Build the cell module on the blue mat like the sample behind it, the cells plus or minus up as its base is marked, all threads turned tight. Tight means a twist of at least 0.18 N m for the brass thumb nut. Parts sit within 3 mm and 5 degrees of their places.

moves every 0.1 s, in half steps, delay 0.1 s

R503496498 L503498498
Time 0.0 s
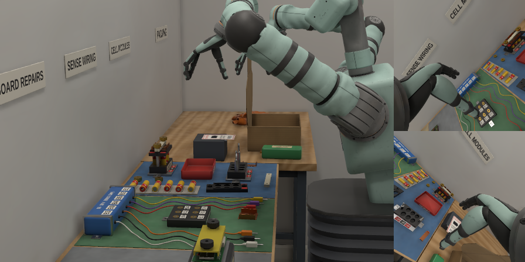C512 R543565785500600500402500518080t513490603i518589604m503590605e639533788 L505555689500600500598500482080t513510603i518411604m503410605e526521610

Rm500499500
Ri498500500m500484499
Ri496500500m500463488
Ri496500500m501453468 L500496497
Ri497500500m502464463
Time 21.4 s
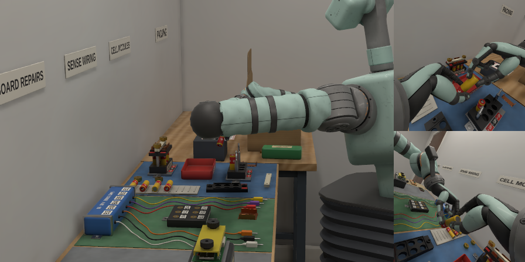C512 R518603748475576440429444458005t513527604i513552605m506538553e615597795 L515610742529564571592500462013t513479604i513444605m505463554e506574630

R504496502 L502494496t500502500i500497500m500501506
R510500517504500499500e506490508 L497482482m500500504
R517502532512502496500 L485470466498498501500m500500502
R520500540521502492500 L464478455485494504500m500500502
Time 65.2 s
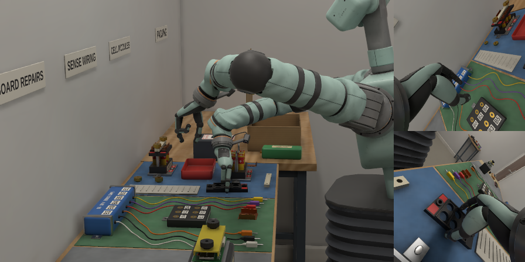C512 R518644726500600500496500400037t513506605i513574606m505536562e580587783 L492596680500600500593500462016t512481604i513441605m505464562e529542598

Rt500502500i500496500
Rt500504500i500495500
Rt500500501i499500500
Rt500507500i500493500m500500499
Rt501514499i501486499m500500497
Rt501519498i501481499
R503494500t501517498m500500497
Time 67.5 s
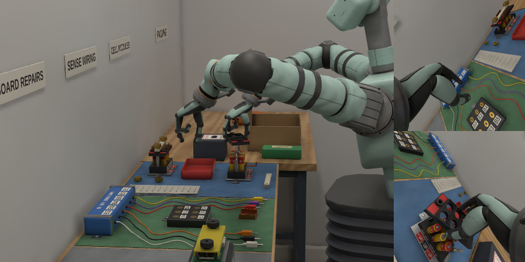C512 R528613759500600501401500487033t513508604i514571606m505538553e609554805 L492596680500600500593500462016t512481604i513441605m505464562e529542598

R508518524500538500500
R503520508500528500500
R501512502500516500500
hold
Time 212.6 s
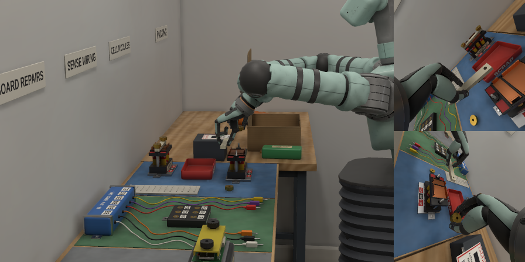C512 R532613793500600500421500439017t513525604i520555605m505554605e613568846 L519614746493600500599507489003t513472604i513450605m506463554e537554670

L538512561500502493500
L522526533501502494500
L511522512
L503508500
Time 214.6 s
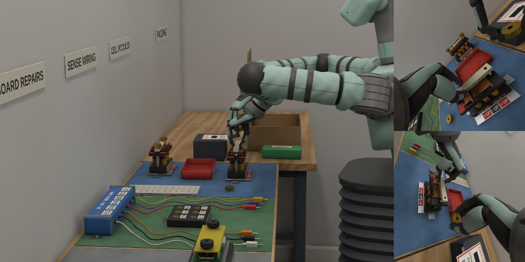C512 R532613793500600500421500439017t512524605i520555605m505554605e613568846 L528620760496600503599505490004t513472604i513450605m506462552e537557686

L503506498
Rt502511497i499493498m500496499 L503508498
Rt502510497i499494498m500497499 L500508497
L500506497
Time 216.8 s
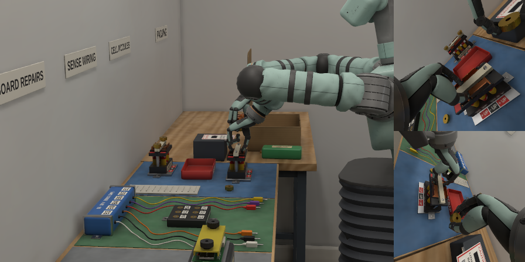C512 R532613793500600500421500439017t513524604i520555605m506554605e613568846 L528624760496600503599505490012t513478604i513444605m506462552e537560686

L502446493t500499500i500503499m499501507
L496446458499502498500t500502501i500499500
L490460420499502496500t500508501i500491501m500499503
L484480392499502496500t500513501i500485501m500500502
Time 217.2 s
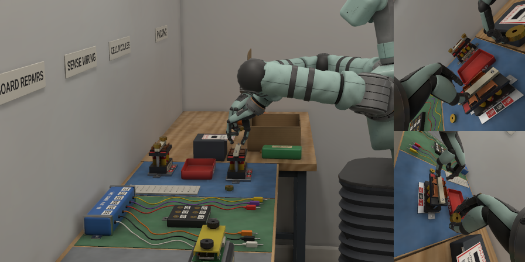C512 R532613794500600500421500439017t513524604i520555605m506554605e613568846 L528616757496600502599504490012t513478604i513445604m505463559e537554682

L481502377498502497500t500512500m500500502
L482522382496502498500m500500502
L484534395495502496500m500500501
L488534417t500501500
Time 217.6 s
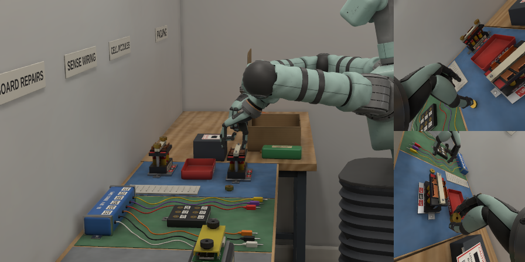C512 R532613793500600500421500439017t513524604i520555605m506554605e613568846 L524616732498600502599502488031t513491605i513430606m505463562e540554656

L493530440499500498500
L497516470
hold
L503498500
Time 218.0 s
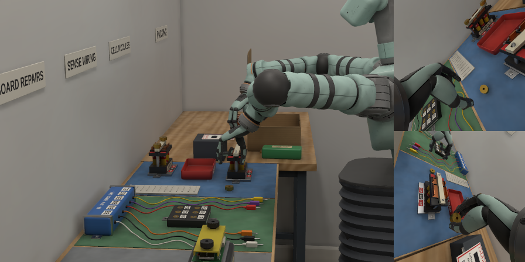C512 R532613793500600500421500439017t513524604i520555605m506554605e613568846 L521622718500600501599500487033t513492605i513430605m505463562e544557643

hold
hold
Lt500502500i500497500m500500503
Lt500508501i502490501m499497519
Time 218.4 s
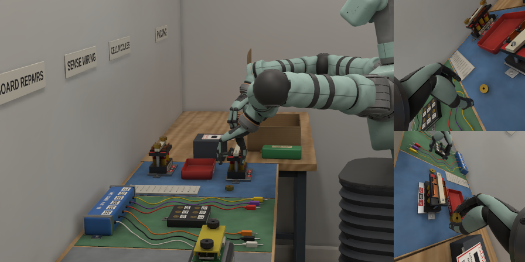C512 R532613793500600500421500439017t513524604i520555605m506554605e613568846 L521623718500600500599500487033t513492605i513430605m505463562e544557643

Lt500514500i505485500m499479536
Lt500515498i505485498m500459537
Rt501513497 Lt500511498i504491498m501451524
Li503496499m501468508
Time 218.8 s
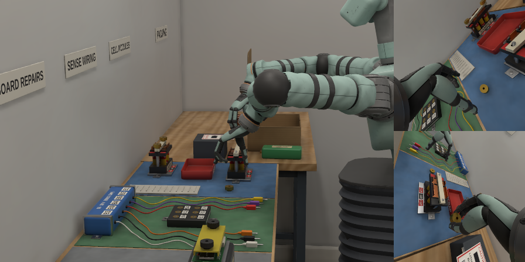C512 R532613793500600500421500439017t513524604i520555605m506554605e613568846 L521622718500600500599500487068t513506604i518414605m504437602e544557643

Lm501482500
hold
Rt501512497i499493498m500496499 Lt500495501i500502501m500502500
Rt501509497i499494498m500497499 L501512502t500488501i500507501m500510500
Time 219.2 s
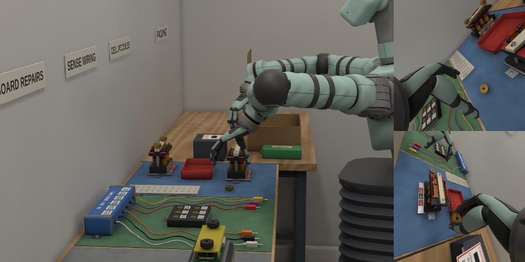C512 R532613793500600500421500439017t513524605i520555605m506554605e613568846 L521622718500600500599500487080t512509603i520411604m505412605e544557643

Rt501508498i499495499m500498499 L499532506t500484501i500512501m500513500
Rt501506498i499496499 L499540508t500487500i500512500m500512500
Rt501508498i499495499 L498538511t500488500i500511500m500512500
Rt501509498m499496499 L502524509t500494500i500511500m500512500
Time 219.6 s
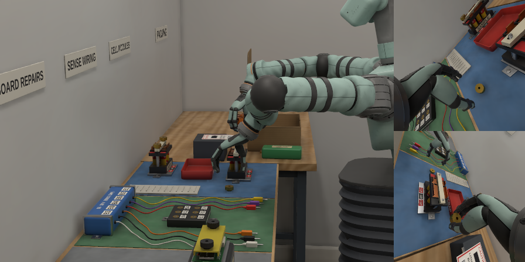C512 R532613793500600500421500439018t513524605i520555605m506554605e613568846 L521630720500600500599500487057t513494604i520424605m505426605e543561645

Rt502512497i499493498m499495499 L502508503t500493500i500511500m500505500
Rt502513496m500495498 Lt500495500i500504500m500505500
Rt502512497 Lt501500500m500501500
Rt501511497m500496498 Lt500496500i500501500m500504500
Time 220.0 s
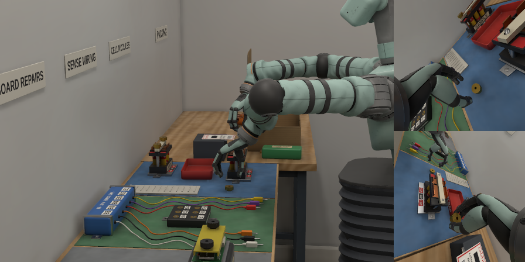C512 R532613793500600500421500439017t513524605i520555605m505554605e613568846 L521632721500600500599500487040t513487605i520434606m505434605e542564646

Lt500501500i500501500m501500500
L500508507t500495499i500503499m500502499
Rm500496499 L500522513t500499500i500502500m500500501
L499532516m499500500
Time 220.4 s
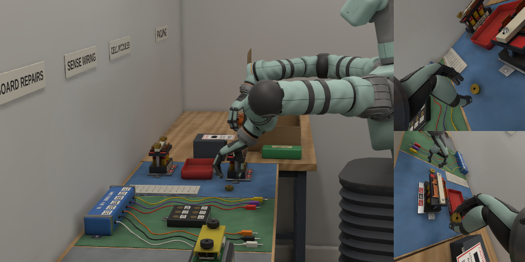C512 R532613793500600500421500439017t513524605i520555605m505554605e613568846 L520635722500600500599500487035t513484604i520436605m506437605e541566648

L500538513t500499500i500501500m500501500
L500534507500500500500t500499500
L501524502t500495499i500503499m500503499e495512514
L504514499t500497500i500504500m500503500e497504510
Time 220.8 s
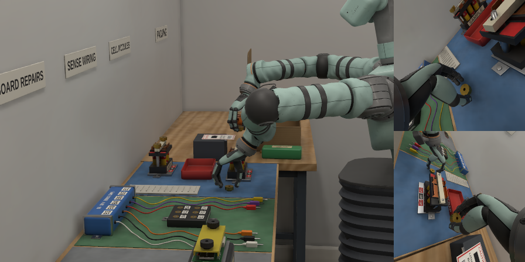C512 R532613793500600500421500439017t513524605i520555605m506554605e613568846 L520642724500600500599500487034t513484604i520437605m505437605e540570651

Rt501510497i499494498 L503502500t500496500m500504500e499504506
Rm500496499 Lt500497501i500503501m500504501
Lt500497500i500504500m500504500
Rt501511497i499493498m500496498 Lt500496500i500505500m500504500
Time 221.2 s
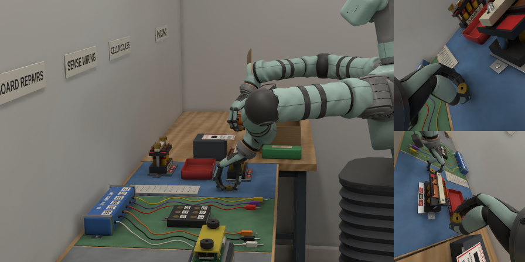C512 R532613793500600500421500439018t513524604i520555605m506554606e613568846 L520644724500600500599500487026t513480605i520441606m505442605e540570652

Rt501513497i499492498m500495498 Lt500498500i500502500m500501500
Lt500493498i500503499m500503499
Rt502514496 Lt501488497i499505498m500505498
Rt502512496i499493498 Lt501487496i499506498m500506498
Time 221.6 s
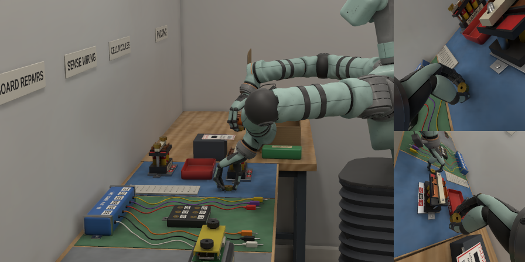C512 R532613793500600500421500439017t513524605i520555605m506554605e613568846 L520644724500600500599500487020t513477604i520444605m505444605e540570652

Rt502510497i499494498m499496498 Li499506498
R502490493500492500500t501509498m499497499 L503482500
R502484486500480500500t501510498m500496499 L504462502
R499478478501468502500t501513496i499493498m500495498 L505446506500496500500
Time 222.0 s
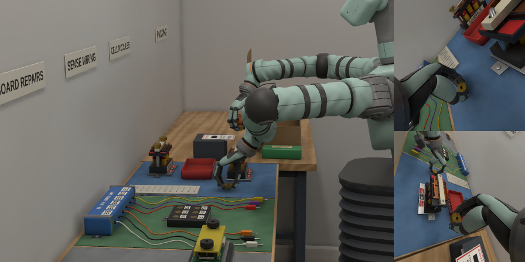C512 R532612792500600500424500435018t513524605i520555605m505553605e612568846 L520641724500600500599500487018t513475604i520444605m505445605e540570652

R499474471501458502500 L505436514498492501500
R498476464500452500500m500496498 L507430522498490501500
R497480460500448500500t501512497 L508426531499488498500
R497488455500444500500t502513496m500495498 L511424539499486498500
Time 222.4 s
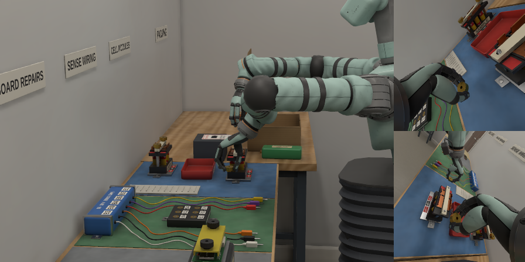C512 R531607784500600501454501411017t513524604i520555605m506554605e604569839 L521625729500600500600500495018t513475604i520444605m505445605e539560656

R497498455500444500500i499492498 L515426546500484500500
R498512467500446500500t502514496 L516444555500484500500
R499526478500446500500 L518466564500486500500
R502534489500450500500i498492498 L518486561500488500500
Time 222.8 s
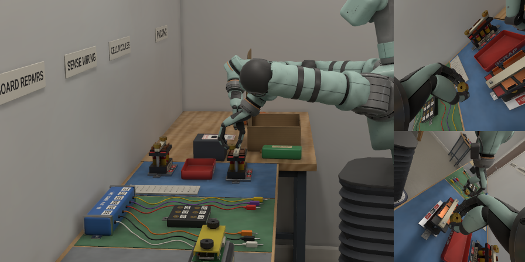C512 R530609777500600501490501401017t513525604i521555605m506554605e597572831 L524614739501600499600500505018t513475604i520444605m505445605e538553666

R503534498500456500500 L515500554500488500500
R504528499500466500500 L513512540501490502500
R503520498501474502500 L511520524501492502500
R503510498501484502500 L506514511
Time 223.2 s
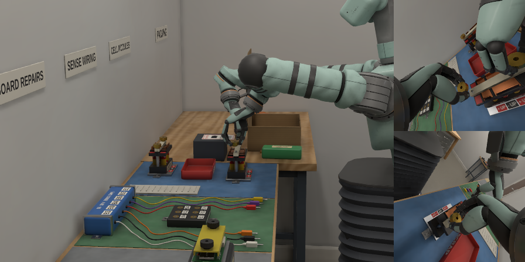C512 R530617777500600500521500402017t513525604i520555605m506554605e591576822 L527616750500600499599500514018t513475604i520444605m505445605e538551681

Rt501513497
hold
hold
R503502500t501511497i499493498m500496499 L506502498497500502500
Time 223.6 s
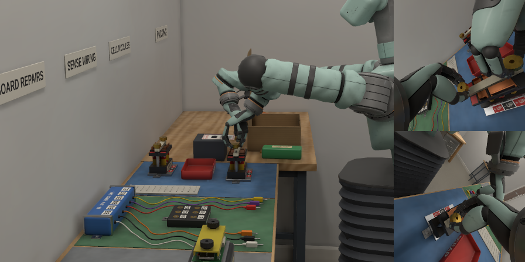C512 R530618776500600500525500403017t513524605i520555605m506554605e590577820 L527617751500600500599500515018t513475604i520444605m505445605e538552684

R500506500t501510497i499494498m500497499 L507506500494500505500
R500506500t501508498i499495499m500498500 L504506499495500504500
R503506500t501507498i499496499 L503506498
R504506499 L503506498
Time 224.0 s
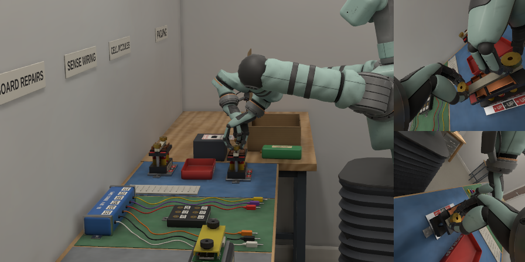C512 R530620777500600500525500403018t513524605i520556605m506554606e590578820 L527620751498600497599503515018t513475604i520444605m505445605e538553686

R503504498500500500500t501506499 L503504500
R502502499 L502502499
Rt501508498i500494499m500497499
hold
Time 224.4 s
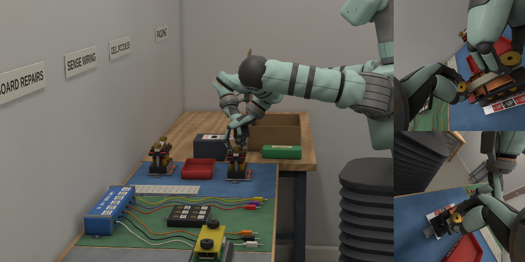C512 R530620776500600500525500403018t513524605i519555605m506554606e590579820 L528620751498600497599503515018t513475604i520444605m505445605e538553686

R503500500t501507498i500495499m500498499
hold
R503500500500508500500t501508498 L502500499500508500500t500487496i499508498m499507497
R502500503500550500500t502512497i499493498m499496499e523502545 L503500498499548498500t501479493i499512497m499510496
R502500503502594499500t502518495i498490497m499493498 L503500498499592498500t501478492e489550408
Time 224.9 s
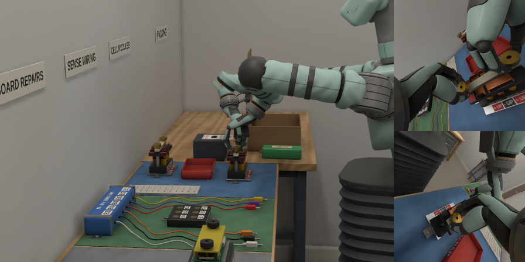C512 R530620776500600500518500402018t513524605i520555605m506554605e591579820 L528620751498600497600502507017t513475604i520445605m505446604e538554685

R504500505502612499500t503518494m499493497 L502500496500612500500m500510496
R502500503501616502500t503516495 L502500496501616502500t502479492
R504500502500612503500t503514495i498491497 L502500496500614500500t502480493
R506498501497608502500t502513496m500495498 L501500494500610500500t502482494m500509496
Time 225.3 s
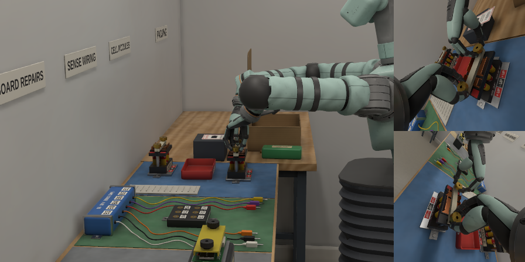C512 R530620777501600502439502421016t513525604i520555605m505553605e601575836 L527620750496600498573502432016t513474603i520444605m505445604e537563664

R506498501498604501500t502514496 L500500497502606499500t501485495i498511497m500509497
R504498499500598500500t502517495i499489497m500494498 L499500498502600499500t501487496i498509497m500508497
R503498500500600500500t501509498i499494499m500496499 L499500498502600499500t501492498i499505499m500505499e498546507
R503498500500608500500t500501500i500499500m500499500 L497500500500608500500t500499500i500501500m500501500
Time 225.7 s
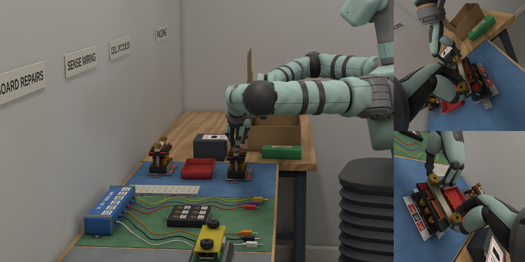C512 R531620777501600500401501486016t513525604i520555605m505553605e602566837 L527620750496600501503501400017t513474604i520444605m505445604e539565655

R502498499501570502500t500499500i499501500m500501500 L501500502502572499500t499500500i501499500m500499500
R500496497501480502500t500498500i500502500m500502500 L503498500499480496500t499501500i500499500m500498500
R503494498500414500500i500503500m500503500 L504496502494412495500t500501500i500498500m500497500
R506494501498394501500t501499500i500503500m500503500 L507494502496396498500t500502500i500498500m500497500
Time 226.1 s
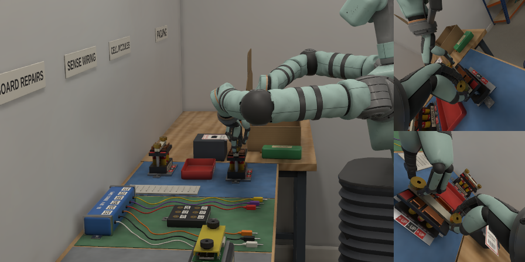C512 R530621776501600501400501505021t512522605i520557605m505555605e598563833 L526621750499600500486500401020t513475604i521442606m505443605e538571657

R504494502497390500500t500496500i500504500m500506500 L508494501500394500500t501504500i500497500m500497500
R500496500497390500500m500505500 L506496501502392499500i500498500m500498500
R497496500497390502500 L501496502503388500500t500503500
R498496501498388501500i500499500m500501500 L498496501501386502500t500502500
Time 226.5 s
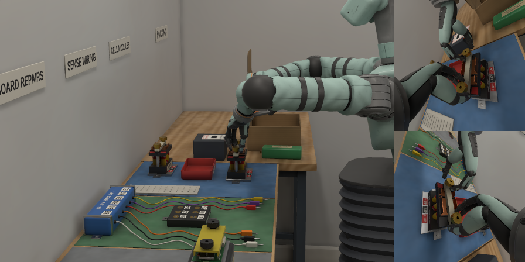C512 R531620777501600501429502430029t513519605i520561605m505561605e604569839 L528620750501600499562499422027t513479604i521439606m505440605e538562658

R502498499497384500500t500505500i500496500m501496500 L500496503501384502500t500497500i499504499m501503500
R502498496497384500500i500495500m501495500 L501496502498384501500i500506499m501504500
R502496496498394501500t500502500i500497500m500497500 L500494500498394501500i500505500m500504500
R505494496498436501500t501507498i500496499m500497499 L502494499500436503500t500497500i500501500m500501500
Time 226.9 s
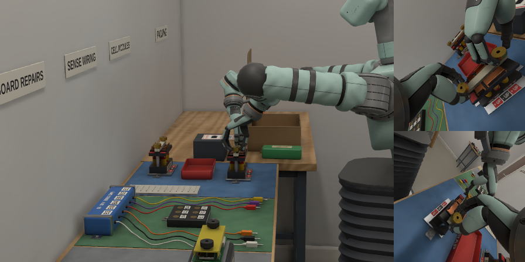C512 R530620777501600500507500400023t513522605i520558606m506558606e595577828 L527620751501600501600499497023t513478604i520443605m506443605e536557676

R505496496501490502500t501514496i499493498m499494497 L503496500498490501500t501489497i499503499m500503498
R503498500503552500500t501516495i499492498m500493497 L504498499497550500500t502480494i499507498m500507497
R503496500502598499500t501513496i499494498m500495498 L503498498499596498500t502477491i499509497m499508496e493544413
R503496500502614499500t501513496m500494498 L502496496500614500500t502478491i499510497m499511496
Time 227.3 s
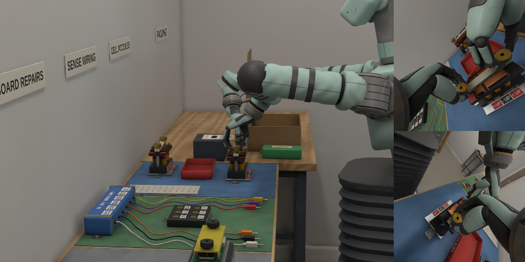C512 R530620777500600500498500400018t513526604i520556605m505556604e594578825 L527620751501600500599499488017t514474604i520445604m505444604e537555679

R503496500501616502500t502514496i499493498m500493498 L500496497500616500500t501479492
R502496499500612503500t502515495i499492498 L500496497500612500500t500481493
R502496499498608501500 L500498497501610502500t499483494i498509498m500509497
R503496500500604500500t501514495i499493498 L499498498502608499500t499486495i499507498m501507498
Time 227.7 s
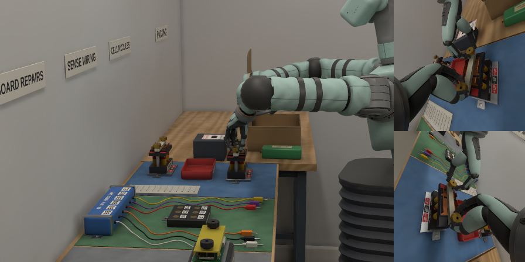C512 R531620777501600501422501437017t513525604i520555605m506556605e603571839 L528620750500600498555499417016t515473604i520445604m504444604e538563660

R502496499500606500500t501511497i499495499m499495499 L496496498502606499500t499490497i499505499m501506499e501540492
R500496500500610500500t500505499i499497499m500497499 L497498500502608499500t499495499i500503499m500503499
R499496498500610503500t500499500i499500500m500500499 L498498501502610499500t500499500i500501500m499500500
R500496500500546503500t500499500i500501500m500501500 L500498503502546499500t500501500i500499500m499499500
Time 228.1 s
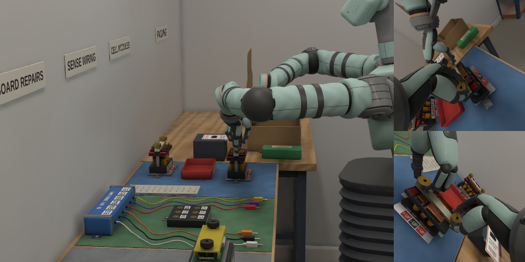C512 R531620776501600500403501523019t513524604i520556605m506556605e597560830 L527620750499600499467499405018t515475604i520445605m505444605e537572660

R501498502500452500500t500499500i500502500m500502500 L500498500503454500500m500498500
R504498502499402498500t500500499i501503500m500503500 L503496500501404502500t499502500i500498500m500498500
R505496504498392501500t500499499i500503500m500503500 L506494501500394500500t499503500i499498500m500497500
R502496503498392501500i500501500 L504496502502394499500i499498499
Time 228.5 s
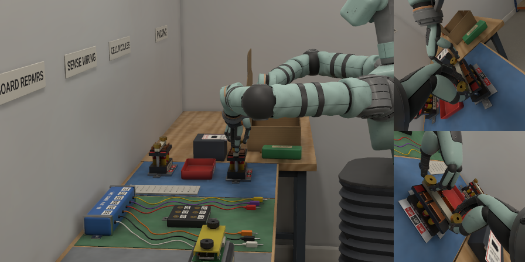C512 R531620777501600501405501468024t513522604i520559605m506559605e603565837 L527620750500600498521499402023t514477604i520442605m504441605e539565656

R498496501497394500500t500498500 L501498502503394500500m500500499
R497496500496394501500i500499500 L501496502501392502500t499503500m500501500
R500496500496390501500t500498500 L501494502501388502500t499503500i500499501m501500500
R502496499497384500500t499503501i500497501m500497501 L501496502500384500500t499498500i500502501m501502501
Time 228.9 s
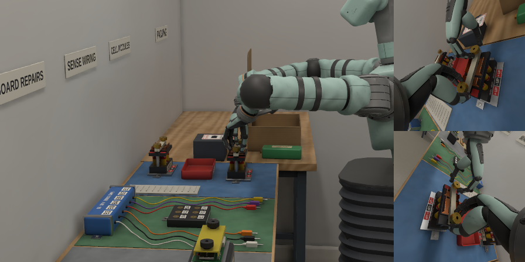C512 R530620777501600501449502414026t513520604i520559605m506560605e602571837 L527620750501600500580499440026t514479604i520440604m504441605e537562661

R503496498497382500500i500501501m500496501 L501496502498382501500m501504501
R502496496498402501500t500501500i499500500m500498500 L500496500497402502500i500504500
R502496496500448503500t500506499i499495499m500497499 L502494499500448503500t500497500i500502500m500502500
R505496496t501513497i499491498m499494498 L503494498498484501500t501488497i500505499m500504498
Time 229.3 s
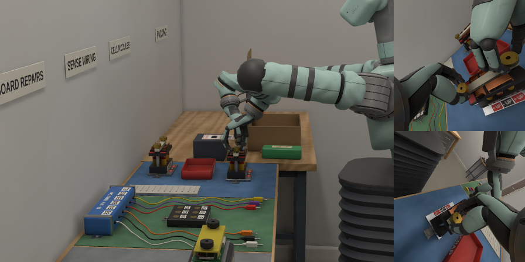C512 R530620777500600499523499403022t513523604i520559606m506557605e592577822 L527620751500600500599500512022t512478604i520443605m506444606e537555682

Rt502519494i499488497m499491497 Lt502479493i499509497m499508496
Rt502520493i499489497m499491497 Lt502478492i499509497m499508496
R503496500502518499500t502517495i499491498m500493498 L501498502500518500500t502480493i499509497m500508497
R504496502502564499500t502512496i499493498m500496498 L503498500500562497500t502481494i499508498m500507498
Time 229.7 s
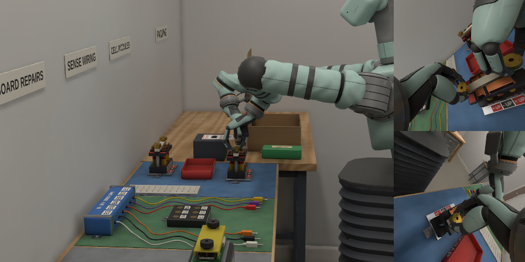C512 R530620777500600500520500402017t512525604i520555605m505554605e591577822 L527620751500600500600500509017t512475604i520445604m505447604e537554683

R504498502502602499500t502509498i499494499m501497499 L503496498500600497500t502483494i499507498m500506498
R504498502501616502500t503506499i499496499m500499500 L502496499500614500500t503486496i499506499m500505499
R504498502500616503500t503504499 L502498499501616502500t502489497i499505499m500504499
R503498500498610501500t502503499i499497499m500499500 L502498499500612500500t501492498i499504499m500503499
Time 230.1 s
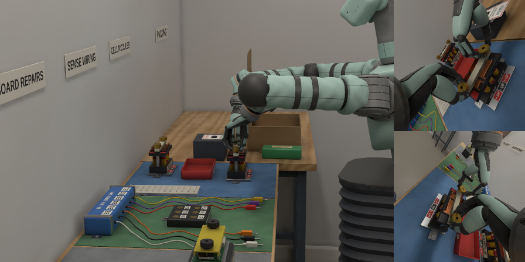C512 R530620777501600502451502413018t512525604i520556606m505555605e600575835 L527620750501600499582499443017t513475604i520444605m505446605e536562667

R504498499498608501500t502502499 L502498499500608500500t501494499m500502499
R504498499498606501500t502502500m501500500 L502498499502606499500t500496499i500503499m500502499
R503496498498604501500t501501500i500498500 L500498500502606499500t500497499
R503496498501610502500t500501500i500499500m499500500 L501498502502610499500t500499500i500501500m500501500
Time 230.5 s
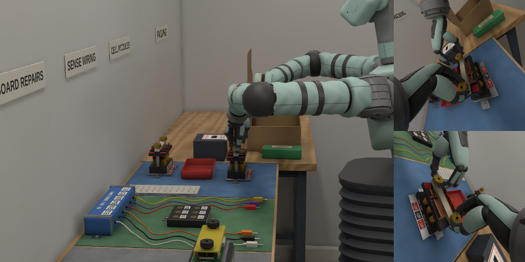C512 R531620777501600500403501476019t512524604i520556605m506555605e603564838 L527620750499600499514499401018t513475604i520443605m505445605e539566655

R502496499501604502500t500500499i500501500m499500500 L501498502502602499500t500499500i500499500m500499500
R502496499501528502500t500499500i500501500m499501500 L503498500502528499500t500501500
R503496498501438502500t501499500i500503500m500502500 L503498498500438500500i500498500m500498500
R506496501500398500500t501499500i500503500m500503500 L504496499498398501500t500502499i500497500m500497500
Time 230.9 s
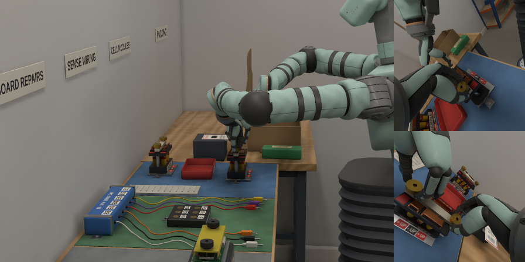C512 R530620776501600500401501515022t511521604i520557606m505556605e597560831 L527621750500600499475499403021t513476604i520442605m505444605e537572660

R505496504500392500500t501497500i500504500m500504500 L507494502501394502500t500503500i499497500m500496500
R502498503498392501500m500504500 L506496501501394502500
R498498501498394501500 L503498500502394499500t500503500i500501500
R497498500498392501500 L501496502503392500500t500503500i500501500
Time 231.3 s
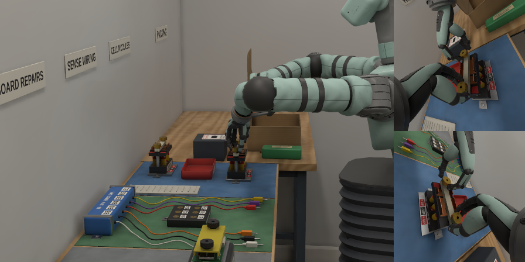C512 R531620777501600501428502431029t512519604i520561606m505561605e603569838 L527620750501600499561499421027t513479604i519439605m505440605e538563659

R500496500497386500500 L501496502501386502500
R502496499497384500500t500505500i500494500m501495500 L501496502498384501500t500496500i500504500m500504500e492464603
R502496496498384501500 L501496502498384501500t500496500
R504496495498410501500m500495500 L503494500500410503500i501504500m500504500
